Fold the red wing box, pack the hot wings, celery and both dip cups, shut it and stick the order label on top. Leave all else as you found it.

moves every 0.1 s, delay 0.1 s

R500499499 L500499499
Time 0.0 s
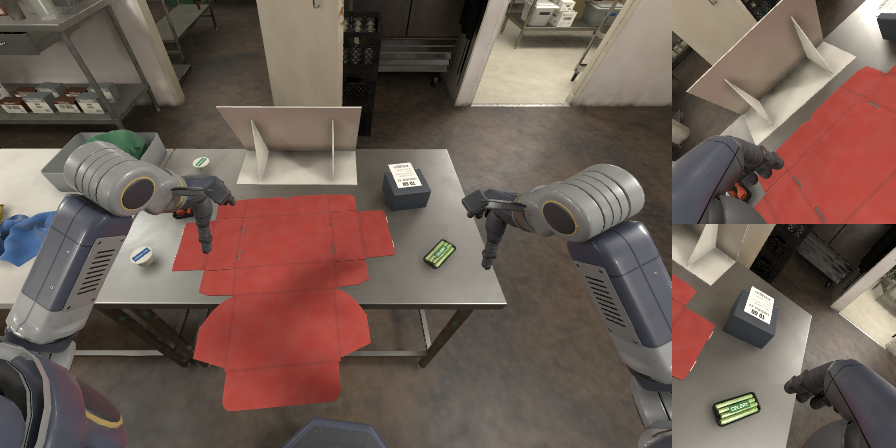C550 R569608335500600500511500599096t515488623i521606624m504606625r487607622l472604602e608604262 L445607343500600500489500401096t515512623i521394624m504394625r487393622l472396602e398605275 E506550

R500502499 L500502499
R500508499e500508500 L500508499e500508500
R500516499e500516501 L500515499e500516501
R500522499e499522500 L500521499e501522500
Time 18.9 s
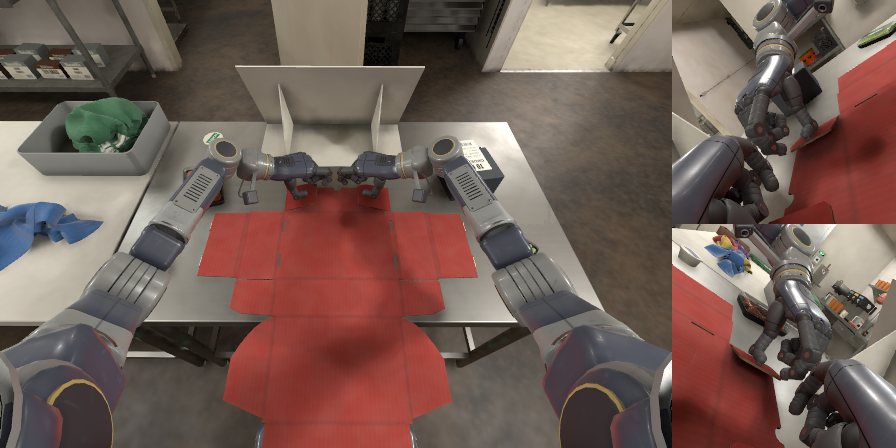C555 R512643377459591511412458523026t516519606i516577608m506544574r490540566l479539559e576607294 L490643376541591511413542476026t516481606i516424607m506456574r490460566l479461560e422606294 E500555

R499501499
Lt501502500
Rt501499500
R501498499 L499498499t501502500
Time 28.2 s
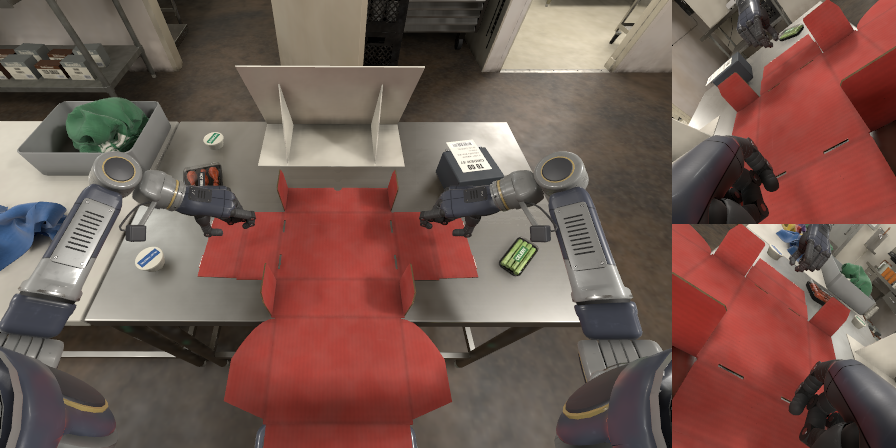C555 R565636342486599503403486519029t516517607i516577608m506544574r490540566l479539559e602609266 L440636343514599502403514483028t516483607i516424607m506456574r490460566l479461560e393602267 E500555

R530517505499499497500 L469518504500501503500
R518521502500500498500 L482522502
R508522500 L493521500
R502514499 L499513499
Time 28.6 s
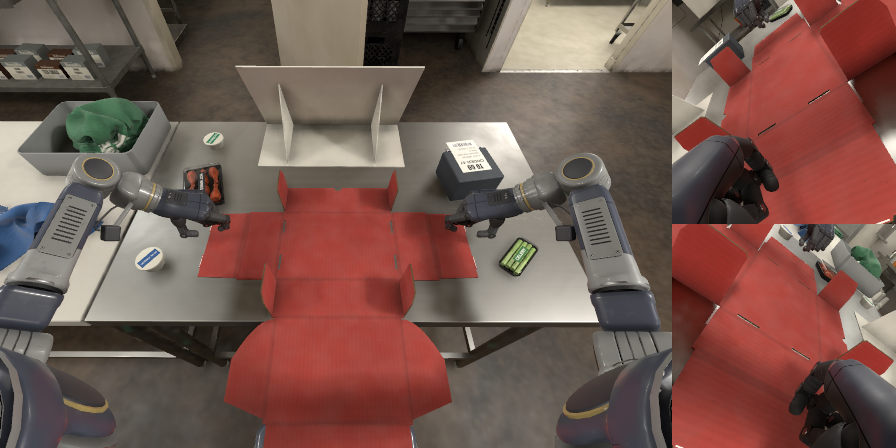C555 R576643344489599502402489518029t516517607i516577608m506544574r490540566l479539559e603607267 L428643345512599502402512484028t516483607i516424607m506456574r490460566l479461560e393601267 E500555

L500504499
hold
R500499499
R500500499 L501500499
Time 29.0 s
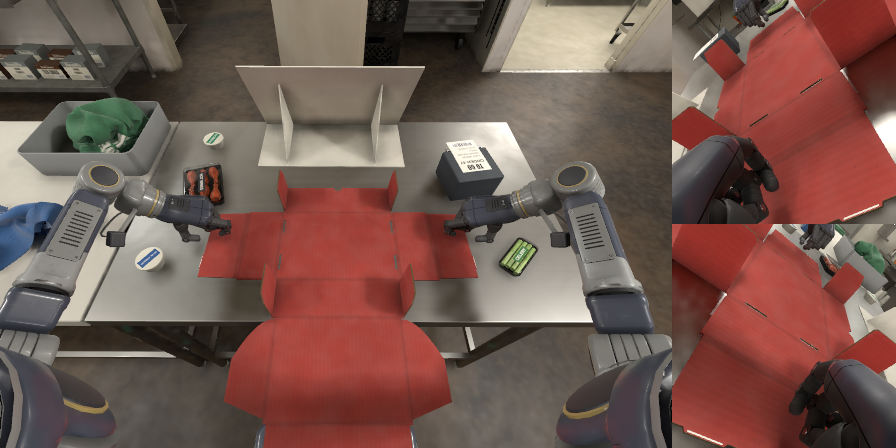C555 R576647344490599502402489518029t516517607i516577608m506544574r490540566l479539559e602608267 L428647345511599502402511484028t516483607i516424607m506456574r490460566l479461560e394602267 E500555

R499504499 L502504499
R498508499 L504508499
R496507499 L506507499
R493504499 L507503500
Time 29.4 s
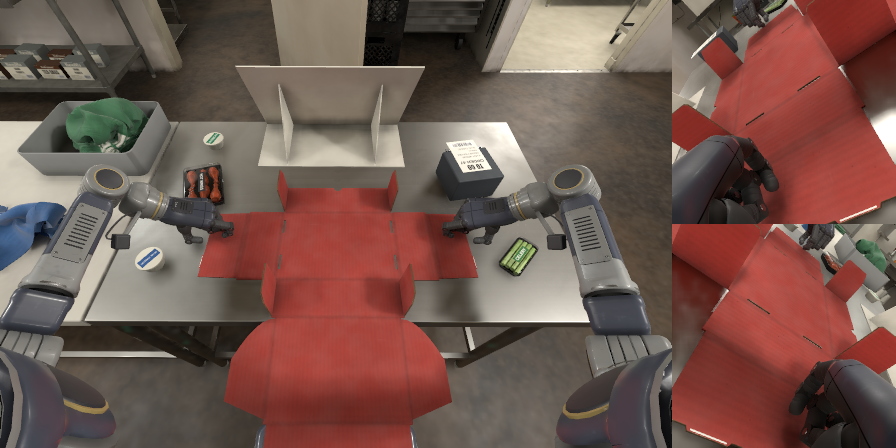C555 R576649344490599502402489518029t516517607i516577608m506544574r490540566l479539559e601609266 L430650345511599502402511484028t516483607i516424607m506456574r490460566l479461560e395604267 E500555

R492501499 L507501500
R494499499e502499501 L506500499t501500500
R496498499 L504499499
R498497499t500501500 L503497499
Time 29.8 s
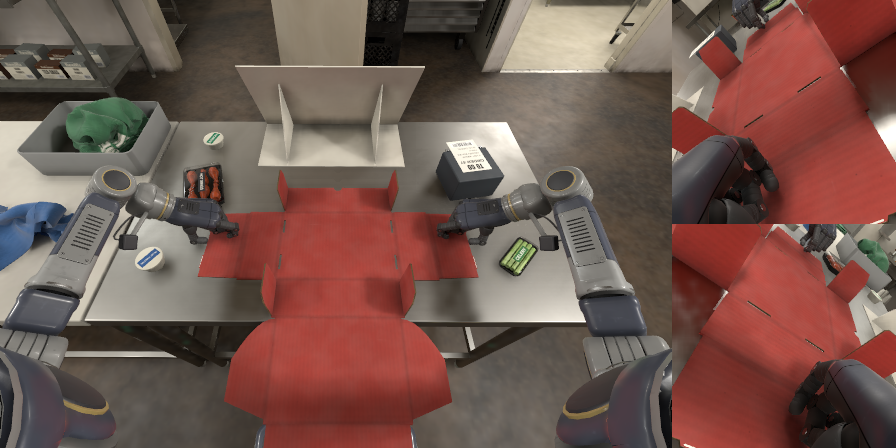C555 R573649344490599502402490518029t516516607i516577608m506544574r490540566l479539559e601609266 L432649345511599502402511484029t515484607i516424607m506456574r490460566l479461560e395604267 E500555

R498494499500500501500t500502499 L503493499500500499500
R497490499500500502500 L503489498500500498500t501498499e497496500
R495486499501500504500 L505486498501500496500e497496500
R492483499501500505500t501503499 L508484499501500495500
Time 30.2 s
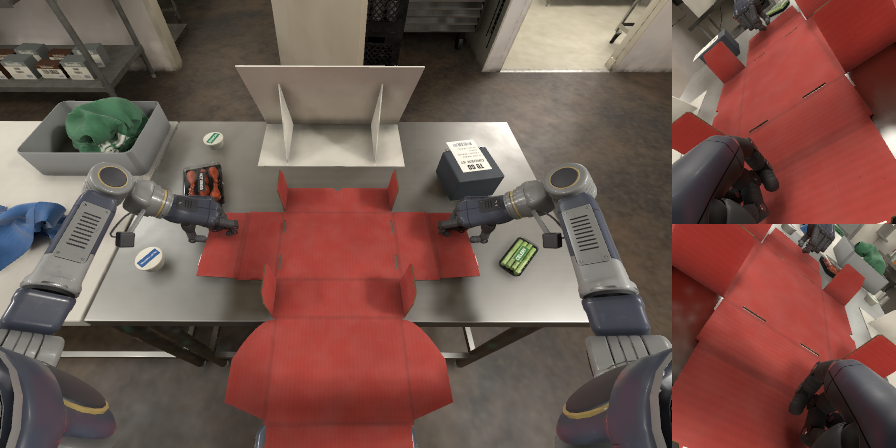C555 R573646343488599502402488518030t516515608i516577608m506544574r490540566l479539559e602609266 L432646345512599502402512484030t516485607i516424607m506456574r490460566l479461560e395603267 E500555

R486484499501500505500t501504498 L515484499501500495500t501496498
R479486499501500505500 L522485499501500495500t500496498
R469486499t501506497 L531485499t500494497
R463489499t502508496 L537489498t500491496
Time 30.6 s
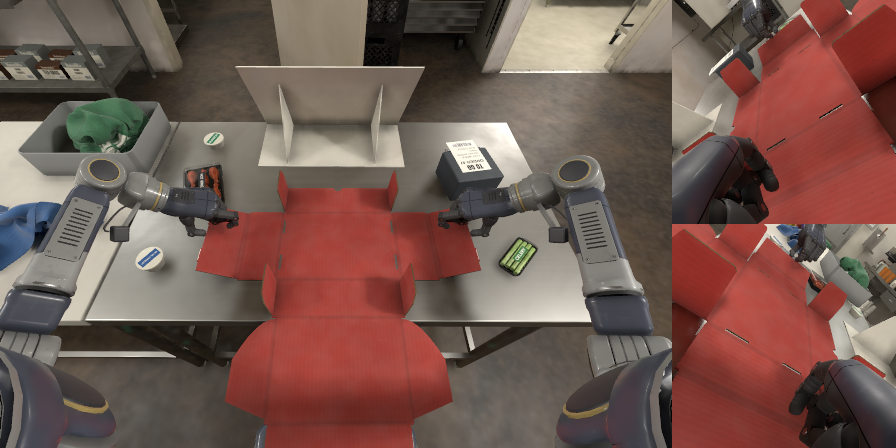C555 R568637345484599505403483519035t515511608i516577608m506544574r490540566l479539559e602609268 L437637346517599505403517483035t516490608i516424607m506456574r490460566l479461560e394603268 E500555

R474503499t502511496 L526503499t501488496
R493520500t503511496 L508519500t502488496
R509531501498499503500t504508497 L493530501498501497500t503491496
R516532502498499502500t504504498 L486531501498501498500t503494497e501505496
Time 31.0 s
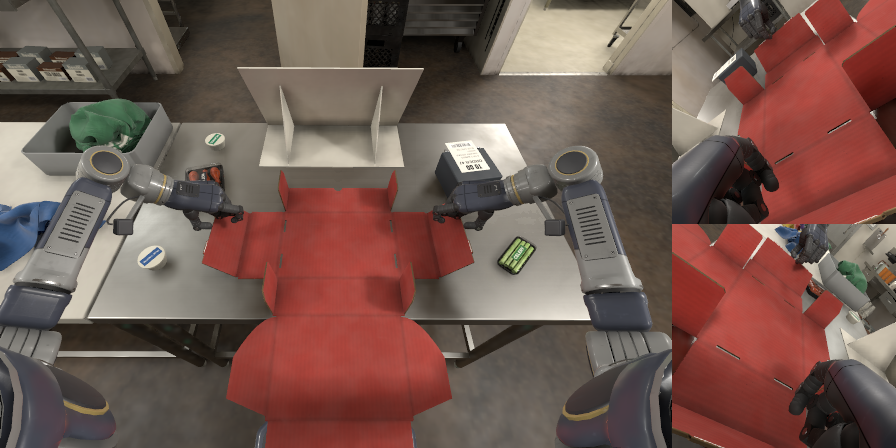C555 R568635346485599505403484519025t514520605i516577608m506544574r490540566l479539559e602608270 L437636347516599505403516483027t515482606i516424607m506456574r490460566l479461560e394603271 E500555

R516523501498499501500t504502499 L486521501498501498500
R514507499e505495499 L486505500499501499500t501497498
R511486498500500499500t500499500 L489486499500500501500t500499499
R506471497t498496502 L494471497501500502500t499504502
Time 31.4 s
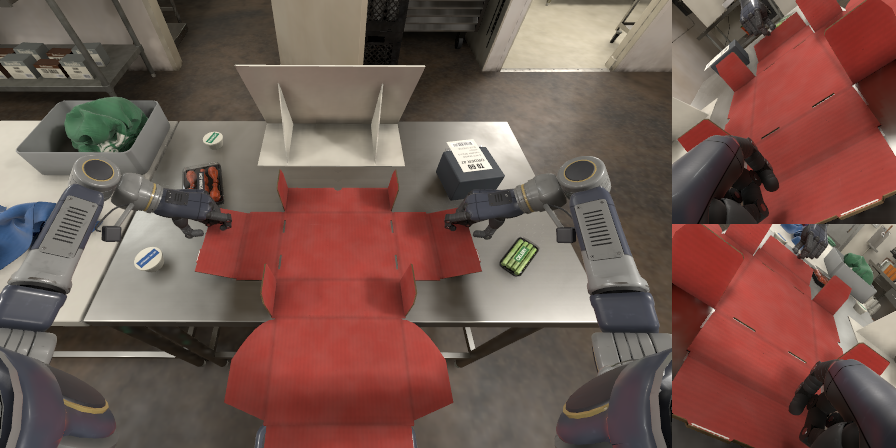C555 R576639343485599503403485518023t519523604i516577608m506544574r490540566l479539559e604606266 L429640345515599502403515484022t517477604i516424607m506456574r490460566l479461560e392601267 E500555

R498467498500500499500t498495502 L502467497t499506503
R494472499t498496502 L506471499
R495484500 L505484500t499503501
R498495499
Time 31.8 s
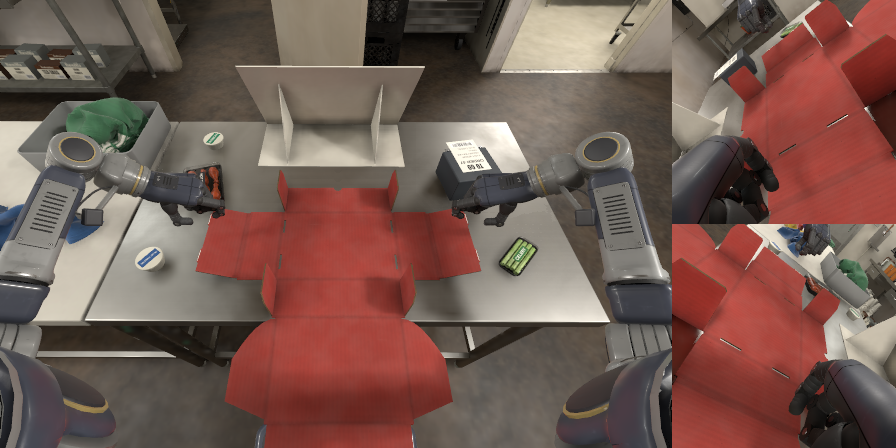C555 R575629344486599503403486518027t516518606i516577608m506544574r490540566l479539559e606604269 L430629345514599503402514484027t516482606i516424607m506456574r490460566l479461560e391598269 E500555

R500499499
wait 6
Lt500501501i500499502
Lt501505508i500493510m500499511r500500503l500501501
Lt503514515i501482516m499491531r499499525l502504512
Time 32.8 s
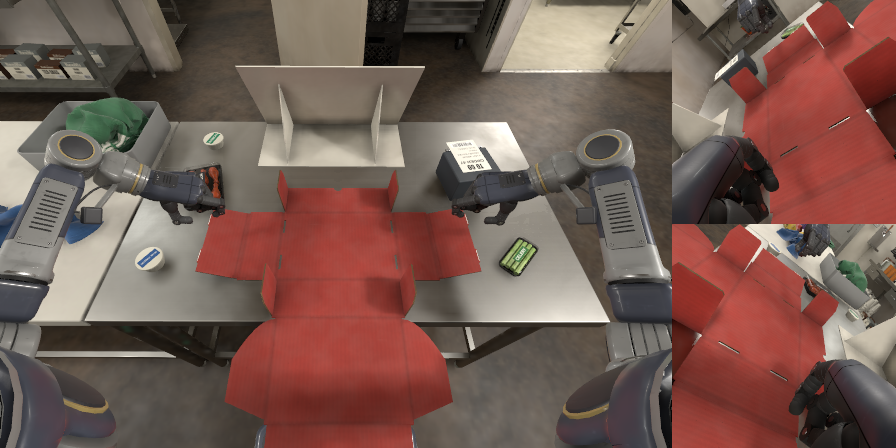C555 R574628344486599502403486518028t516517607i516577608m506544574r490540566l479539559e606603269 L431628345514599503402515484029t516483607i516423609m506456575r490460566l479461560e391598269 E500555

Lt499523515i503477514m498463547r497474551l499491537
Lt498523509i504482507m498441539r495448552l494459547
Lt498515503i504492502m499447520r498436530l491438531
Lt499507500i503496500m500474503l494447508
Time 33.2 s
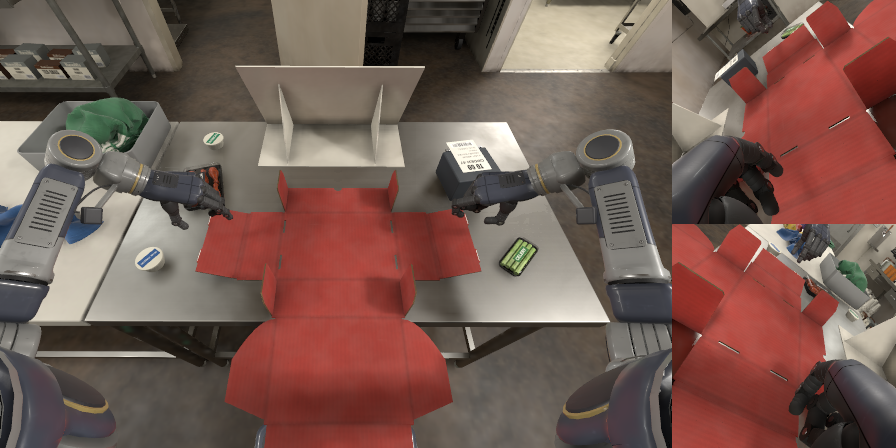C555 R574628344486599502403486518028t516517607i516577608m506544574r490540566l479539559e606603269 L431629345514599503402515484088t516508624i519397625m504413626r487426622l476441606e391598269 E500555

Lt500503499i501497499m500489499l498469493
Lr501493498l500488494
Rt500499501i500501502m500500501
Rt501495508i500507510m500501511r500500503l500499501 Lm500499500
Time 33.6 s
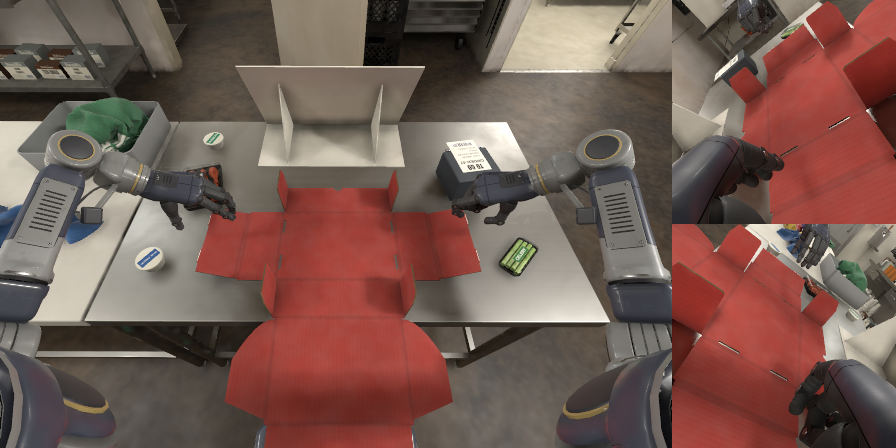C555 R574628344486599502403486518028t516517607i516577608m506544574r490540566l479539559e606603269 L431629345514599503402515484096t515512623i521397625m504394625r487394622l472399604e391598269 E500555

Rt503485515i501517516m499514534r499502527l501497514
Rt499477515i503523514m498537547r497527551l499508537
Rt498478509i504517507m498557538r495552552l495541547
Rt500485502m499543518r498563529l491562530
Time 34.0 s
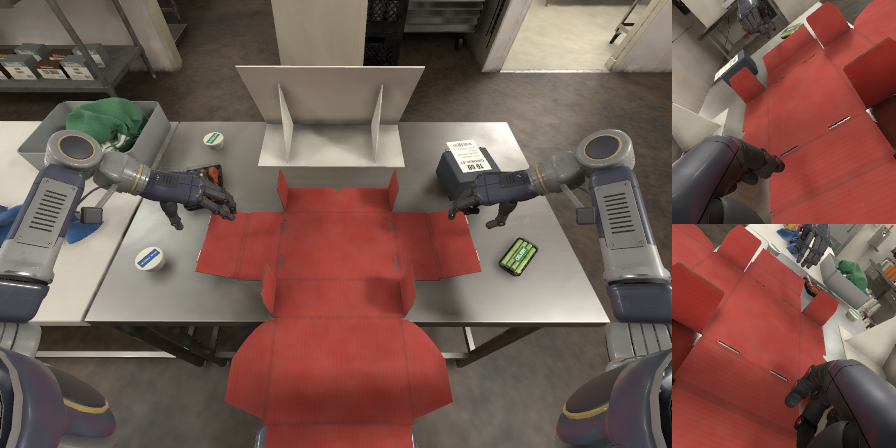C555 R574628344486599502403486518068t517499623i518600625m504565617r488550606l479539585e606603269 L431629345514599503402515484096t515513623i521397625m504394625r488393621l472399604e391598269 E500555

Rt499494499i502504499m500525502l494553508
Rt499497499m500513499l498528495
Rr501507498l500510496
hold
